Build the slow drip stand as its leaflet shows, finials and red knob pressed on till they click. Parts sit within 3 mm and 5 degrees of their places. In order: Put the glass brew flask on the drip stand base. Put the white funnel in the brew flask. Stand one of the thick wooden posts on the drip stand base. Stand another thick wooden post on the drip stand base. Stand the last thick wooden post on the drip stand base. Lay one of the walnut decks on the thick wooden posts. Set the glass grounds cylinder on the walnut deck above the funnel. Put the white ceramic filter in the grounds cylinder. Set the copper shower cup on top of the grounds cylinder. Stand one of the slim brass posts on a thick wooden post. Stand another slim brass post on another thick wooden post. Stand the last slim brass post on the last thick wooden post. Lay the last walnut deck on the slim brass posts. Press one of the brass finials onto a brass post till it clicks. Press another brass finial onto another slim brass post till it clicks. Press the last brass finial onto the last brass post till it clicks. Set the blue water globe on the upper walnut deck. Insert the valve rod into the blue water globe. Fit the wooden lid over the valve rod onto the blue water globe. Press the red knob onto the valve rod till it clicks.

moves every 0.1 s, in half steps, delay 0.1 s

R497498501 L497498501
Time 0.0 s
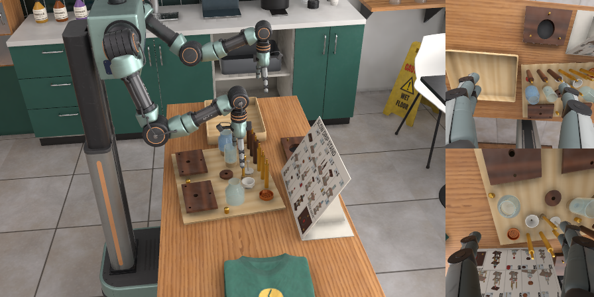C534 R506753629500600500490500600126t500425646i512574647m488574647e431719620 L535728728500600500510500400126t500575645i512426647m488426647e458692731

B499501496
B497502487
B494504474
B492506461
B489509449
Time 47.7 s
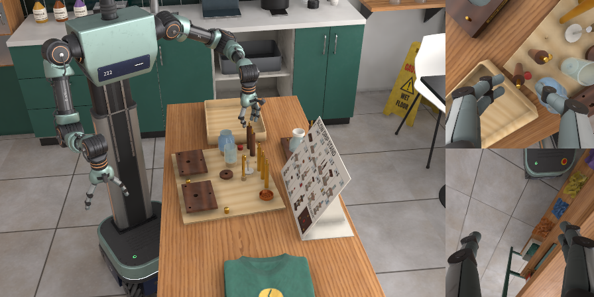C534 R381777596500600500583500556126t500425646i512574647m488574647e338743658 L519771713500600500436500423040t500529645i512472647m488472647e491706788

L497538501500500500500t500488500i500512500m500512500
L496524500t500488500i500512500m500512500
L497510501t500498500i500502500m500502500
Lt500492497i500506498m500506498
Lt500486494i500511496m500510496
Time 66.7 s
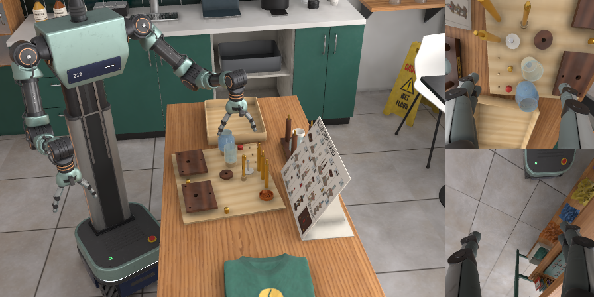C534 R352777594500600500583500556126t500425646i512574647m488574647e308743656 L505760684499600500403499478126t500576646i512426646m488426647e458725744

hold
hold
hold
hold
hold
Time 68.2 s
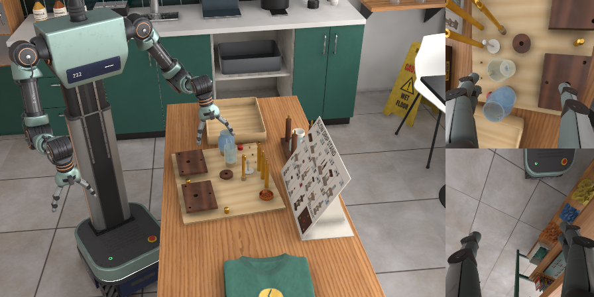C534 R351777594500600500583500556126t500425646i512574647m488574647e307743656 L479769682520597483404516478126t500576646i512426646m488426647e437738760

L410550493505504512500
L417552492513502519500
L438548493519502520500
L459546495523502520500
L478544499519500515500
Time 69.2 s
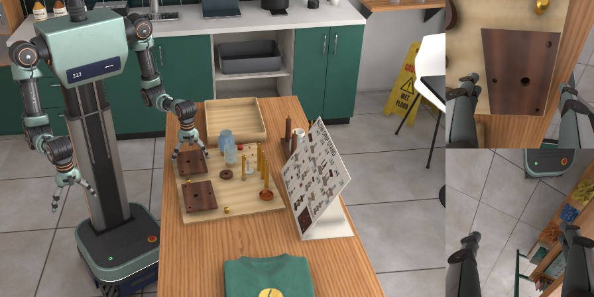C534 R351777594500600500583500556126t500425646i512574647m488574647e307743656 L453790680500600500402500482126t500576646i512426646m488426647e410747745

L499498502
hold
L501500503
hold
hold
hold
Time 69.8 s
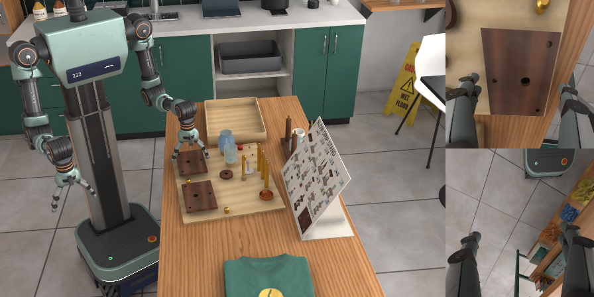C534 R351777594500600500583500556126t500425646i512574647m488574647e307743656 L453791680500600500402500482126t500576646i512426646m488426647e410747746

L501502503
L503506504
L501514503
L499520502
L499522502
L499518502
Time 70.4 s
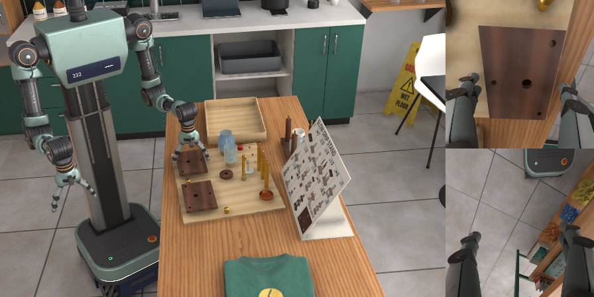C534 R351777594500600500583500556126t500425646i512574647m488574647e307743656 L453794680500600500402500482126t500576646i512426646m488426647e410747746

L499510502
L499502502
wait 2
Lt500495500i500505500m500505500
hold
Li500505500
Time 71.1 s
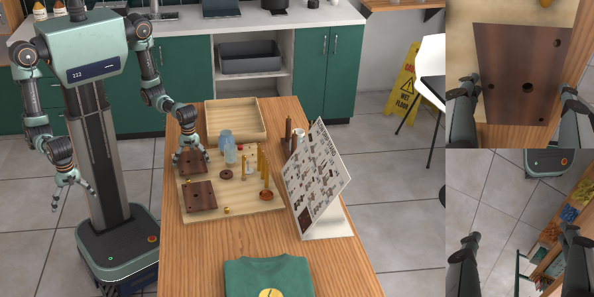C534 R351777594500600500583500556126t500425646i512574647m488574647e307743656 L453796680500600500402500482126t500573646i512428647m488429647e410747746

Lt500497499i500504499m500504499
Lt500497500i500505500m500504500
Lt500496500i500505500m500504500
Lt500491503i500507502m500507502
Lt500479505i500515504m500515504
Lt500468504i500523504m500523504
Lt500469504i500523504
Lt500469503i500525503m500524503
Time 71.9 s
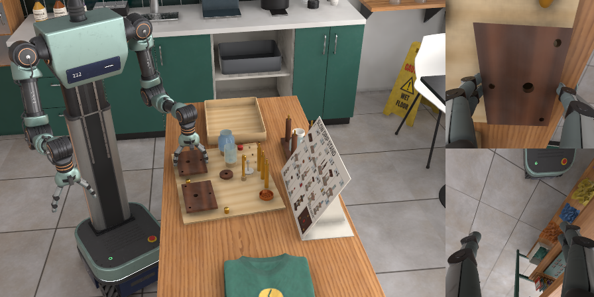C534 R351777594500600500583500556126t500425646i512574647m488574647e307743656 L453796680500600500402500482116t500567647i512434647m488434647e410747746

Lm500525503
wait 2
L500478504
L501454510
L506434531501498498500
L512424557
L524424571
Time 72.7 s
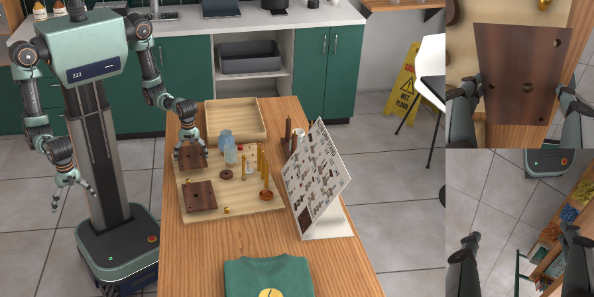C534 R351777594500600500583500556126t500425646i512574647m488574647e307743656 L454786685501600500402501481116t500567647i512434647m488434647e415746753

L539428574
L548432566499498502500
L553434553
L563432540
L574428528502498501500
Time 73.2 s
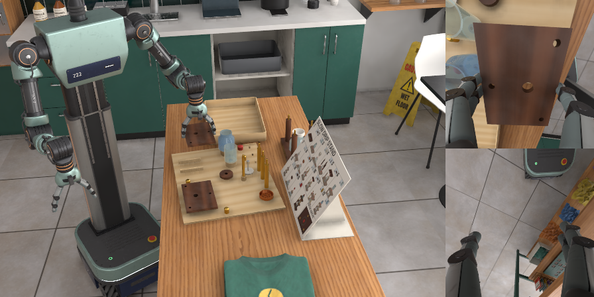C534 R351777594500600500583500556126t500425646i512574647m488574647e307743656 L464770700501600500402501480116t500567647i512434647m488434647e440733773

L583432512
L585442495500498500500
L575458485
L558476482
L533490486
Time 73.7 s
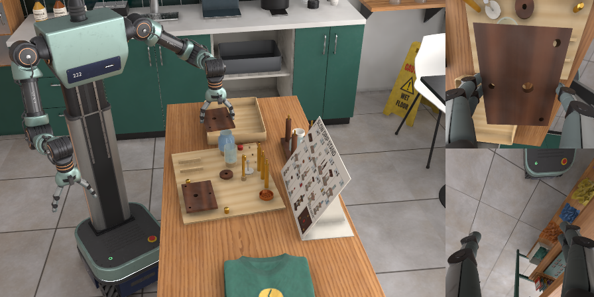C534 R351777594500600500583500556126t500425646i512574647m488574647e307743656 L485755702500600500402500479116t500567647i512434647m488434647e461714775

hold
L499496502
hold
hold
hold
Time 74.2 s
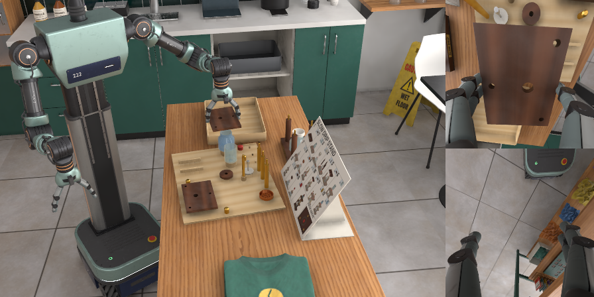C534 R351777594500600500583500556126t500425646i512574647m488574647e307743656 L490754700500600500402500479116t500567647i512434647m488434647e461716771

hold
L497496498
hold
hold
hold
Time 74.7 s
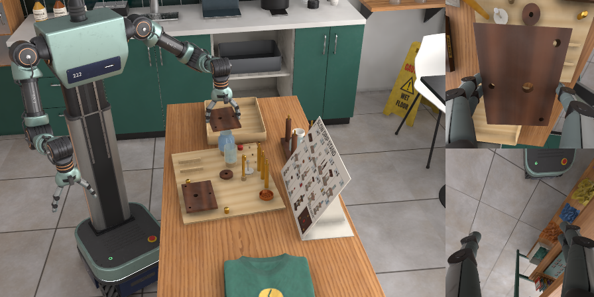C534 R351777594500600500583500556126t500425646i512574647m488574647e307743656 L490754699500600500402500479116t500567647i512434647m488434647e461716771

B502505495
B508516484
B515530470
L508504502 B521541460
B524545456
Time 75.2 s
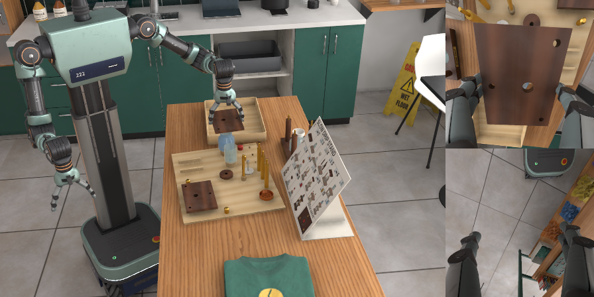C534 R352777595500600500587500550126t500425646i512574647m488574647e314743660 L498753690501600500401501486116t500567647i512434647m488434647e476716763

B523543458
B517533467
B510520480
hold
hold
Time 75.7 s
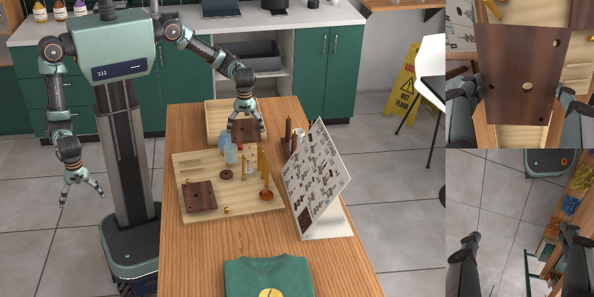C534 R358777597499600500591500541126t500425646i512574647m488574647e324743665 L513755676500600500400500496116t500567647i512434647m488434647e496716751

hold
hold
hold
hold
hold
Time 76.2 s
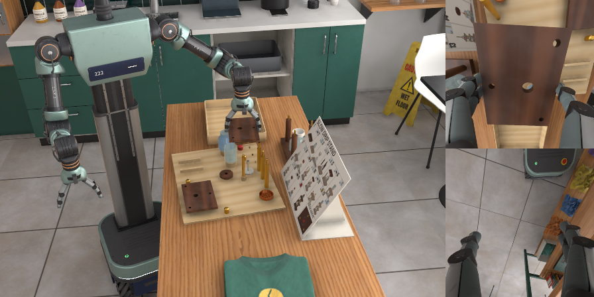C534 R357777597500600500591500541126t500425646i512574647m488574647e324743665 L511754676500600500400500496116t500567647i512434647m488434647e495716751

hold
hold
hold
L519488511
L546480521
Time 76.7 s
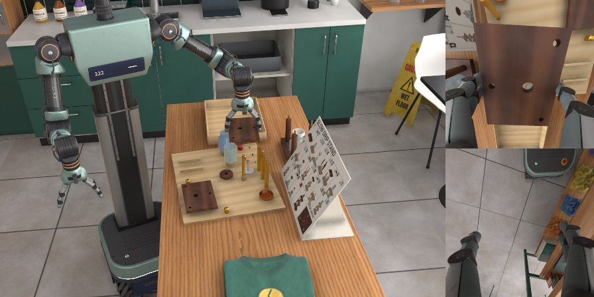C534 R356777597500600500591500541126t500425646i512574647m488574647e324743665 L512753677500600500400500496116t500567647i512434647m488434647e496714752

L572476531
L588478540500498500500
L598484546
L600490547
L601490545498498499500
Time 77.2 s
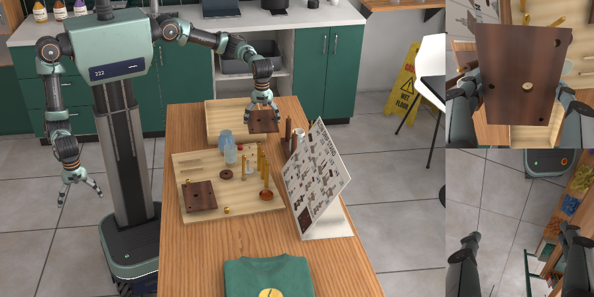C534 R356777597500600500591500541126t500425646i512574647m488574647e324743665 L536750687500600501400500495116t500567647i512434647m488434647e505695760

L599492544
L603492546
L601494545
L601500545501498498500
L596508542
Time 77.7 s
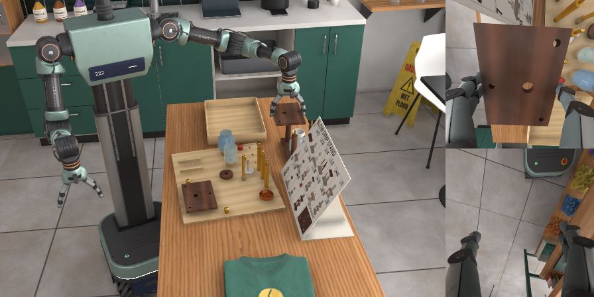C534 R356777597500600500591500541126t500425646i512574647m488574647e324743665 L562749697500600499400500494116t500567647i512434647m488434647e507693757

L573522534
L546534521501500498500
L521536512
L503528504
L496518500
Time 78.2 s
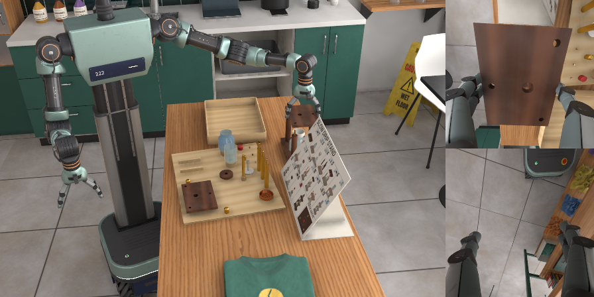C534 R356777597500600500591500541126t500425646i512574647m488574647e324743665 L576757704499600500400499493116t500567647i512434647m488434647e507698744

L496510500
L496504500
hold
hold
L497496501
hold
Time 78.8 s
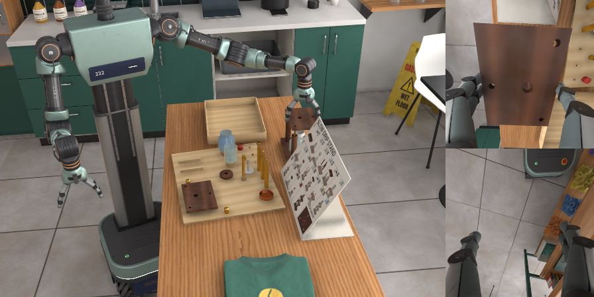C534 R356777597500600500591500541126t500425646i512574647m488574647e324743665 L576759704500600500400500493116t500567647i512434647m488434647e506700743

hold
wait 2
L495494502
L495492502
hold
hold
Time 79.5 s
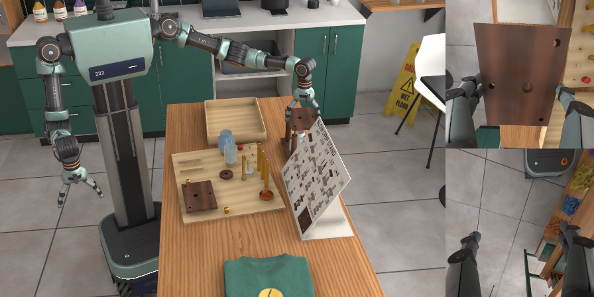C534 R356777597500600500591500541126t500425646i512574647m488574647e324743665 L576759704500600500400500493116t500567647i512434647m488434647e507700743

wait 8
L496498500
L496502500
L497506501
L497504501
L497502501
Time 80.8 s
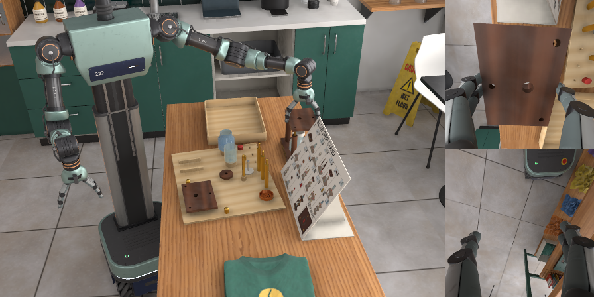C534 R356777597500600500591500541126t500425646i512574647m488574647e324743665 L576761704500600500400500493116t500567647i512434647m488434647e506700743

L496500503
L496500503
L496500503
L497502501
L497504501
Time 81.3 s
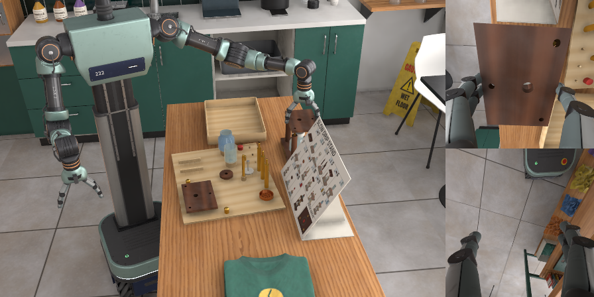C534 R356777597500600500591500541126t500425646i512574647m488574647e324743665 L576762704500600500400500493116t500567647i512434647m488434647e506701742

L497506501
L495508502t500471503i500526503
L495508502
L496506503
L497506501
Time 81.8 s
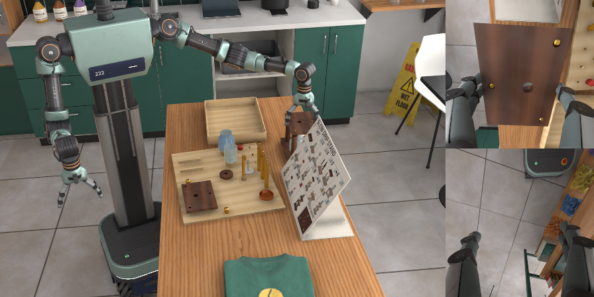C534 R356777597500600500591500541126t500425646i512574647m488574647e324743665 L576765704500600500400500493116t500567647i512434647m488434647e506702741

L497506501
L497508501
L496508503
L495504502
L495500502
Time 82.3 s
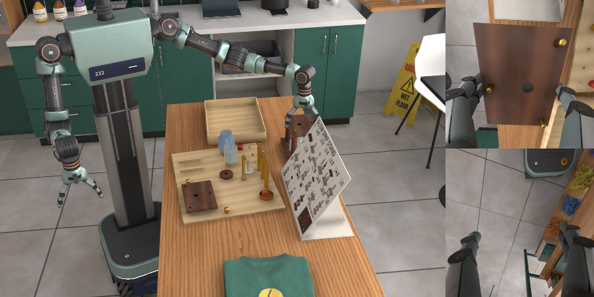C534 R356777597500600500591500541126t500425646i512574647m488574647e324743665 L576768703500600500400500493116t500567647i512434647m488434647e505703740

hold
hold
L497502501t500484503i500514503m500514503
Lt500499500i500501500m500501500
L496502503t500501500i500499500m500499500
Lt500502500i500497500m500497500
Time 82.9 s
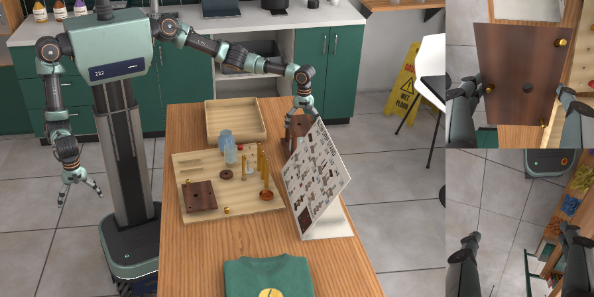C534 R356777597500600500591500541126t500425646i512574647m488574647e324743665 L576768703500600500400500493119t500569646i512433647m488433647e505703740

L496496503t500503501i500497501m500497501
L497490501t500505500i500495500m500495500
L497482501i500496500
L497476501i500497500
L496474503m500499500
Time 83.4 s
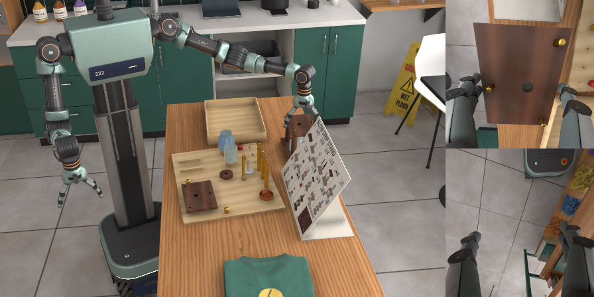C534 R356777597500600500591500541126t500425646i512574647m488574647e324743665 L576767703500600500400500493126t500574646i512427647m488428647e505703740

L496476503m500499500
L497484501
hold
hold
hold
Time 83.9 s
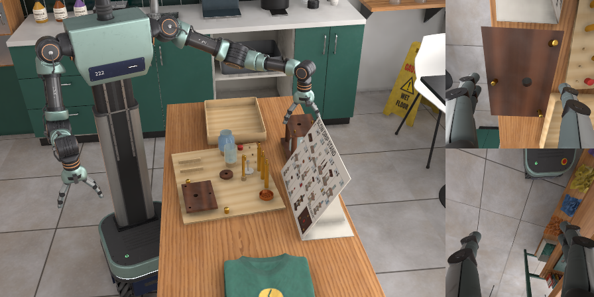C534 R356777597500600500591500541126t500425646i512574647m488574647e324743665 L576763704500600500400500493126t500575646i512426647m488426647e506701742

L479488497500502500500t500496500i500504500m500504500
L458480493498504499500t500488500i500512500m500512500
L433474488498506499500
L413472483500510500500t500490499i500510499m500511499
L398480477500512500500t500493499i500510499m500510499
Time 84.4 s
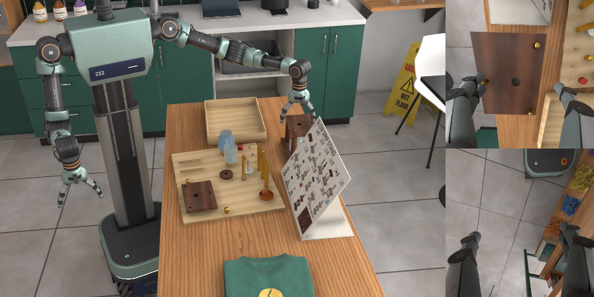C534 R356777597500600500591500541126t500425646i512574647m488574647e324743665 L567759701501600500400501497110t500564646i512437647m488437647e505698756

L396490474499514502500t500494500i500511500m500511500
L393498470499514502500t500494500i500510500m500505500
L391502469498516503500t500494500i500505500m500506500
L391506469500516504500t500493500i500503500
L393506470501516503500t500500501i500503500m500504500
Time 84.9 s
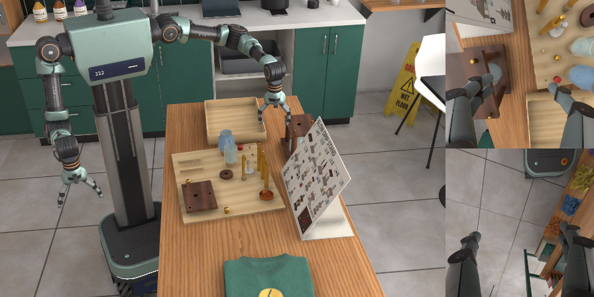C534 R356777597500600500591500541126t500425646i512574647m488574647e324743665 L542758694501600500400501509091t500556646i512450647m488447647e506687765

L394510468499516502500t500491501i500511500m500511500
L398514470499516502500t500497500i500501500m500501500
L397520472499514502500t500495499i500503500m500504500
L398526473500512500500t500501499i500495500m500496500
L406534475500510500500m500497500
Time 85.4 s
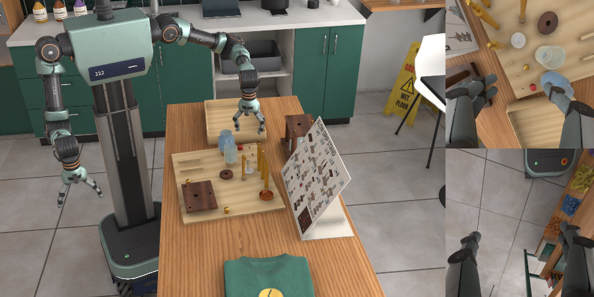C534 R356777597500600500591500541126t500425646i512574647m488574647e324743665 L512763686500600500403500524078t500549646i512454647m488454646e497708763

L412538476500508500500
L440538485
L464534491500502500500
L485522498
hold
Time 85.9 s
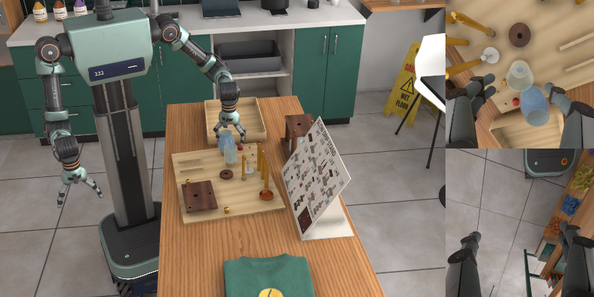C534 R356777597500600500591500541126t500425646i512574647m488574647e324743665 L496773681500600500404500529082t500550646i512451647m488452647e482728758

hold
hold
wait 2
L499498502
L501500503
hold
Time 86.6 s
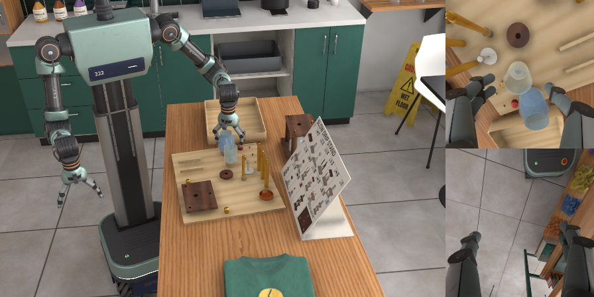C534 R356777597500600500591500541126t500425646i512574647m488574647e324743665 L496773681500600500404500529082t500550646i512451647m488452646e482728758

L499498502
hold
hold
L501516503t500490500i500508500m500509500
L501534503t500487500i500512500m500512500
L499536502498502499500t500488500i500512500m500512500
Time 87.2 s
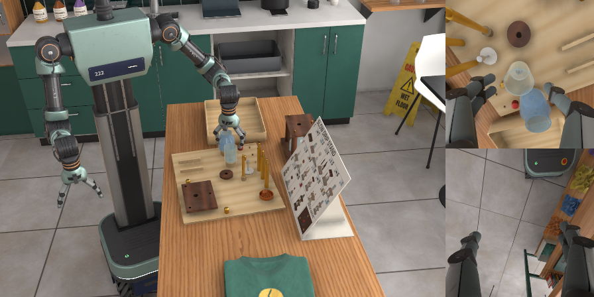C534 R356777597500600500591500541126t500425646i512574647m488574647e324743665 L497776681500600500404500529075t500546646i512454647m488455647e481728758

L499526502t500491500i500512500m500512500
L499514502t500499500i500502500m500502500
Lt500490498i500507499m500508499
Lt500495500i500505500m500505500
hold
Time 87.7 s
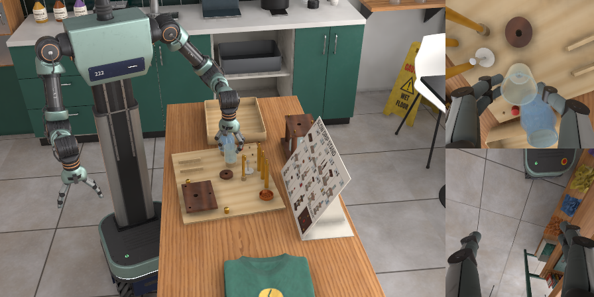C534 R356777597500600500591500541126t500425646i512574647m488574647e324743665 L497781681500600499404500530050t500534645i512467647m488467647e477731758

Lt500495499i500504499m500504499
Lt500484496i500511497m500511497
Lt500476493i500517496m500517496
Lt500476493i500517496m500518496
Lt500476493i500518496m500519496
Lt500477493
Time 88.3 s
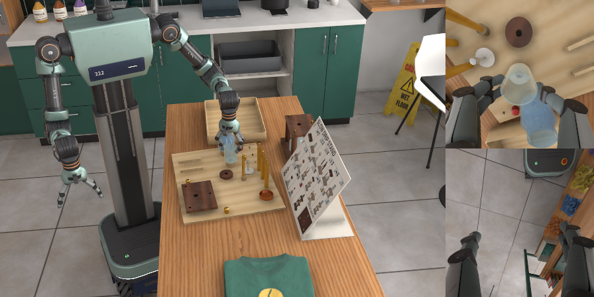C534 R356777597500600500591500541126t500425646i512574647m488574647e324743665 L497781681500600499404500530048t500532645i512468646m488468646e478731758

Lt500478493m500518496
Li500517496
Lt500479494m500517496
L499496502
L499484502i500516496
L499468502
L497452501
L502440501
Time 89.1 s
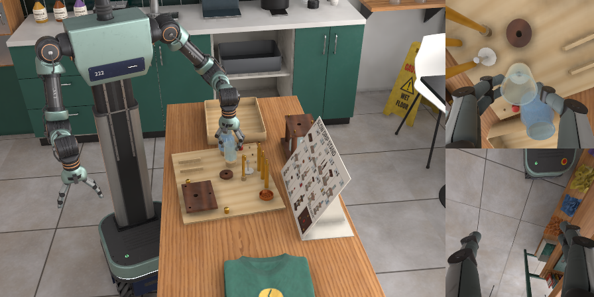C534 R356777597500600500591500541126t500425646i512574647m488574647e324743665 L497777681500600499404500530048t500532645i512468646m488468646e479729759

L516432504
L533434507502502501500
L556436511500504500500
L573438513500506500500
L582438516502506501500
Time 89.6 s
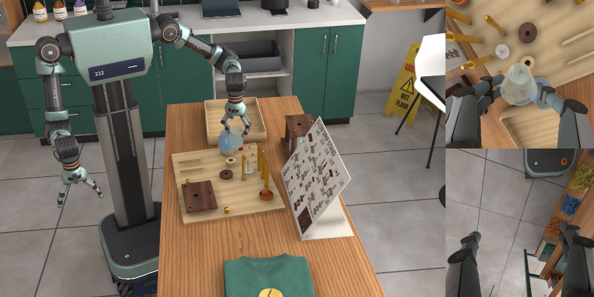C534 R356777597500600500591500541126t500425646i512574647m488574647e324743665 L508759683500600500405500532048t500532645i512468646m488468646e498709761

L587440517499508502500
L586446518499510502500
L591448521500510500500
L590450523500510500500
L591452526500510500500
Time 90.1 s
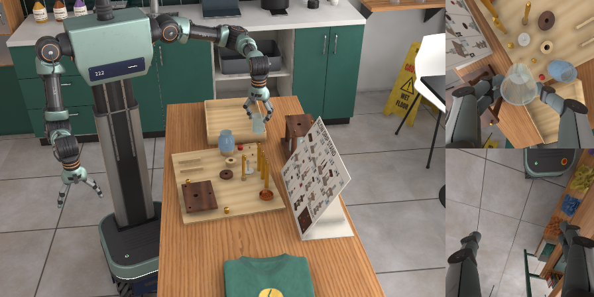C534 R356777597500600500591500541126t500425646i512574647m488574647e324743665 L530746687499600500408499539048t500532645i512468646m488468646e506689763

L589456529500510500500
L589456534501510498500
L586460539501510498500
L587466542499510497500
L587482544500508496500
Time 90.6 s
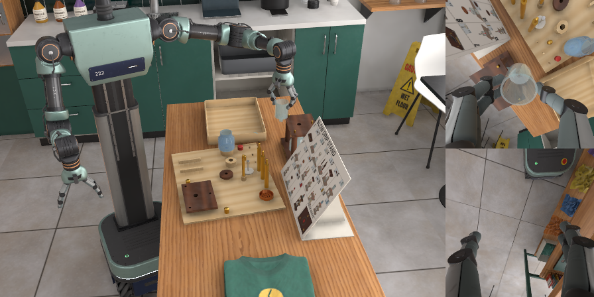C534 R356777597500600500591500541126t500425646i512574647m488574647e324743665 L557735696498600500412499548048t500532645i512468646m488468646e509686758

L586500543500508496500
L566522534501508498500
L543534522
L519534511
L504528505
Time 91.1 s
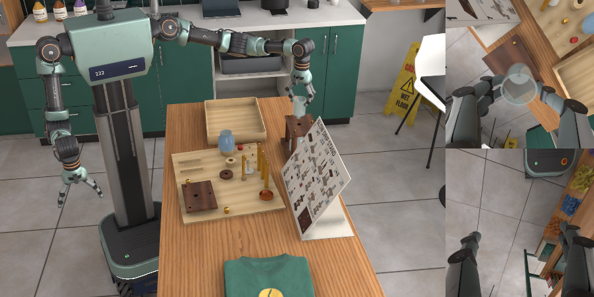C534 R357777597500600500591500541126t500425646i512574647m488574647e324743665 L573739703499600500415499552048t500532645i512468646m488468646e509692750

L496520503
L495510502
L496504503501500498500
L497500501
hold
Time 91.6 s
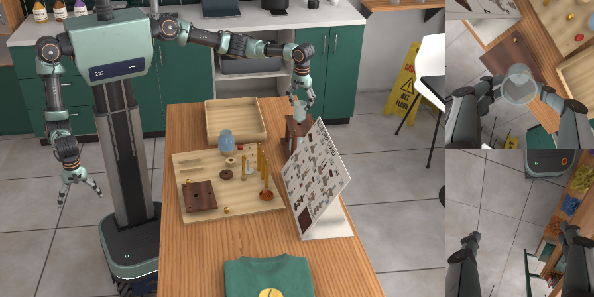C534 R356777597500600500591500541126t500425646i512574647m488574647e324743665 L573744704500600500415500552048t500532645i512468646m488468646e508694749

hold
hold
hold
L495494502
hold
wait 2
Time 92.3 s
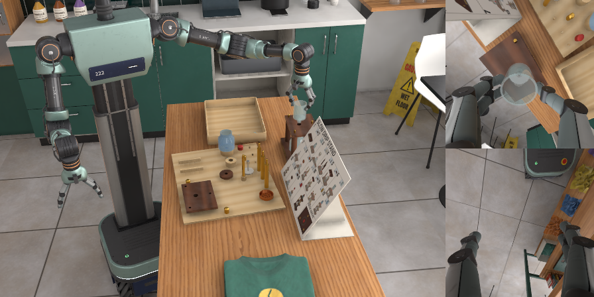C534 R356777597500600500591500541126t500425646i512574647m488574647e324743665 L573744703500600500415500552048t500532645i512468646m488468646e508694749

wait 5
L495496502
hold
L495498502
L496504503
L496508503
L496508503
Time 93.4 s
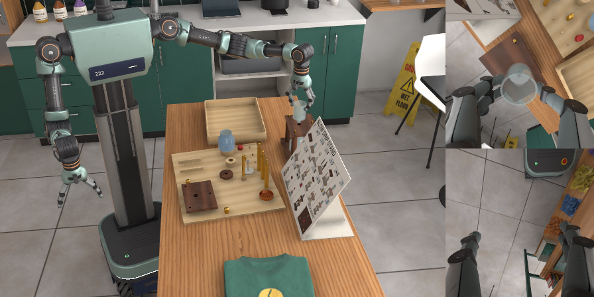C534 R356777597500600500591500541126t500425646i512574647m488574647e324743665 L573745703500600500415500552048t500532645i512468646m488468646e508694750

L497506501
L497504501
L495502502
L495500502
L496502503
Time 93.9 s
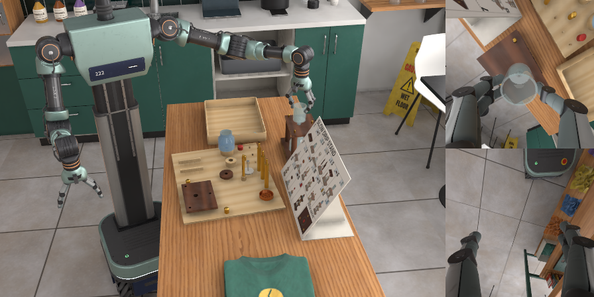C534 R356777597500600500591500541126t500425646i512574647m488574647e324743665 L572747703500600500415500552048t500532645i512468646m488468646e508695750

L497504501
L497508501
L496508500
L495508502
L496508503
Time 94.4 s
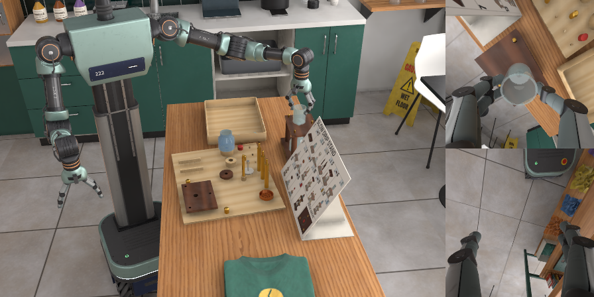C534 R356777597500600500591500541126t500425646i512574647m488574647e324743665 L572749703500600500415500552048t500532645i512468646m488468646e507696749

L496508503
L497508501
L497506501
hold
L496500503
